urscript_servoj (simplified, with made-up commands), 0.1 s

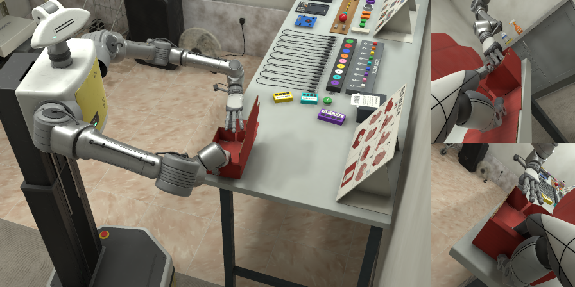R joints 80 32 -113 105 38 -17 43, 512 71 846, 0 1 -100, 13 99 1, 4, tips 20 57 124, 27 78 137, 7 76 135, -12 76 132. L joints 18 55 -21 79 122 -74 -91, 532 364 819, 7 -43 -90, -8 90 -43, 70, tips 25 -77 114, 36 -158 100, 7 -168 107, -26 -162 97. Torso joints 788. Base. Camera 741 -1289 2240, -13 73 -67, 99 13 -4
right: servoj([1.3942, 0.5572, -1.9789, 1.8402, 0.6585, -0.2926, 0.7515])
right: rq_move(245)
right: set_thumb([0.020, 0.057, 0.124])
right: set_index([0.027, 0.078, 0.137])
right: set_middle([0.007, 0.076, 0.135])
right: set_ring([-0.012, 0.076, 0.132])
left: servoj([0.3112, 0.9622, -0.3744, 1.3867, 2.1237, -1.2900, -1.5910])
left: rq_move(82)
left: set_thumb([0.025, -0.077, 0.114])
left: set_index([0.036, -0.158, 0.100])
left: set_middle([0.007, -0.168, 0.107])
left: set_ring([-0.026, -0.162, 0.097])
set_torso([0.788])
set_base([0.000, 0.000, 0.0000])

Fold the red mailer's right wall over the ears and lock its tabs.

right: servoj([1.3976, 0.5530, -1.9814, 1.8402, 0.6619, -0.3011, 0.7548])
right: rq_move(255)
right: set_thumb([0.024, 0.073, 0.112])
right: set_index([0.027, 0.075, 0.137])
right: set_middle([0.006, 0.066, 0.132])
right: set_ring([-0.012, 0.072, 0.132])
left: servoj([0.2863, 0.9804, -0.3696, 1.4394, 2.1179, -1.2510, -1.5628])
left: set_thumb([0.025, -0.076, 0.114])
left: set_index([0.036, -0.157, 0.101])
set_base([0.000, 0.000, -0.0002])
